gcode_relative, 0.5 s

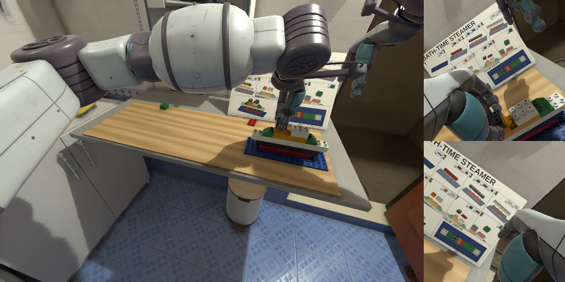R 850 -297 213, 0 0 -100, 99 -10 0, 85, tips 21 -14 152, 22 130 152, 9 55 93. L 730 -106 131, 5 -2 -100, -99 13 -6, 25, tips 22 -34 153, 34 -80 154, 10 -79 154. Base. Head 11 38. Camera 262 17 388, 78 15 -61, 20 -98 0

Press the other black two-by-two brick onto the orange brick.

T1 G91 G1 X0.0 Y0.0 Z0.0 A0.0 B0.0 C0.0 S65.0
T1 M100 (thumb) 0.5 14.5 1.5
T1 M100 (index) 0.1 -16.8 2.7
T2 G91 G1 X0.0 Y-0.2 Z12.0 A0.0 B0.0 C0.0 S12.6
T2 M100 (thumb) -3.4 36.0 12.0
T2 M100 (index) 2.5 -19.1 5.9
T2 M100 (middle) 1.5 -16.3 7.9
